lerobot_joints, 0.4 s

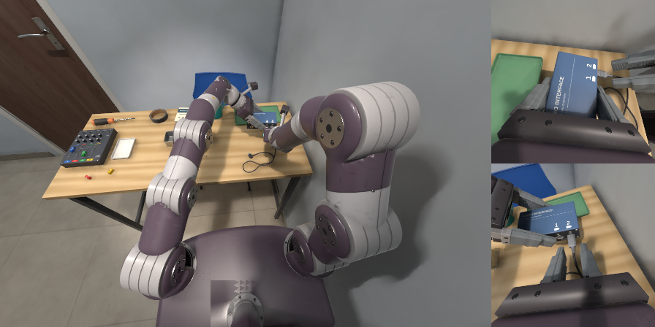R joints -8 3 22 124 36 -21 156, 504 -176 116, 76 -11 -64, -13 -99 1, 29. L joints -17 67 -1 36 -132 -75 -92, 593 -140 108, -9 -73 -68, -99 12 1, 79. Torso joints 524. Camera 14 -8 628, 56 -6 -83, -10 -99 0
{"right_j1.pos": -7.9, "right_j2.pos": 2.6, "right_j3.pos": 22.4, "right_j4.pos": 123.8, "right_j5.pos": 35.6, "right_j6.pos": -21.4, "right_j7.pos": 156.1, "right_grip.pos": 31, "left_j1.pos": -16.7, "left_j2.pos": 66.6, "left_j3.pos": -0.8, "left_j4.pos": 36.0, "left_j5.pos": -131.7, "left_j6.pos": -75.2, "left_j7.pos": -92.0, "left_grip.pos": 85, "t1.pos": 523.6}

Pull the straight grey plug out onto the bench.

{"right_j1.pos": -6.9, "right_j2.pos": 7.0, "right_j3.pos": 22.4, "right_j4.pos": 118.6, "right_j5.pos": 35.1, "right_j6.pos": -20.7, "right_j7.pos": 156.1, "right_grip.pos": 28, "left_j1.pos": -16.7, "left_j2.pos": 66.4, "left_j3.pos": -0.7, "left_j4.pos": 36.2, "left_j5.pos": -131.6, "left_j6.pos": -75.2, "left_j7.pos": -92.1, "left_grip.pos": 74, "t1.pos": 523.7}
